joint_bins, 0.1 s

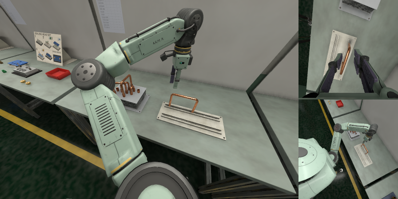R joints -47 111 67 97 -115 -108 26, 677 -48 201, 0 0 -100, 99 10 0, 34. Torso joints 618. Base. Camera 237 13 491, 71 11 -70, 16 -99 0

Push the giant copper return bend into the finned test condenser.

135 127 128 129 129 128 134 72 128 128 128 128
